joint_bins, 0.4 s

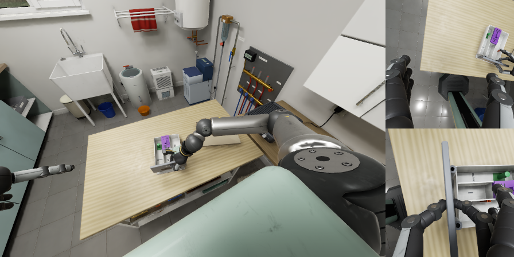R joints 48 51 -76 118 -49 -27 148, 447 -84 122, 24 45 -86, 95 -27 13, 5, tips 0 -12 144, 23 78 145, 0 10 146, -23 78 145. L joints -51 107 81 144 -84 11 -106, 417 274 425, 37 -12 -92, -1 -99 12, 126, tips 0 76 145, 23 -74 147, 0 -74 147, -23 -74 147. Torso joints 920. Base. Head -28 50. Camera 122 -36 782, 56 -31 -77, -47 -88 0

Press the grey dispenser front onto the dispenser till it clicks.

124 128 127 124 135 128 124 0 128 128 128 128 128 128 128 128 128 128 128 128 128 128 128 128 128 128 128 255 128 128 128 128 128 128 128 128 128 128 128 128 128 128 128 128 128 128
